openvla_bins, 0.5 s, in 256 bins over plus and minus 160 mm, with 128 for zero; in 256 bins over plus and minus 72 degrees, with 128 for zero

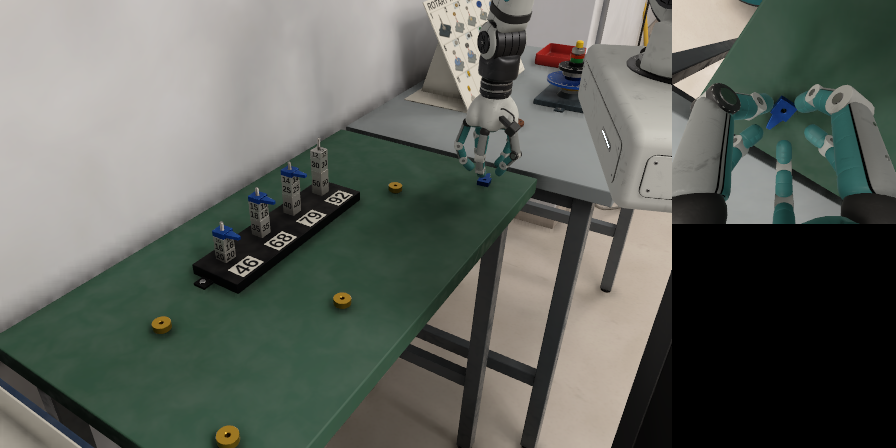R 307 -121 1237, 2 85 53, -70 -37 62, 46, tips 0 -31 146, 29 -10 146, 18 25 147, -18 25 147, -29 -10 146. Base. Camera 599, -2 -85 -53

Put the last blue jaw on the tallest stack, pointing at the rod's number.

129 148 141 128 128 128 74 128 128 128 128 128 128 128 128 128 128 128 128 128 128 128 128 128 128
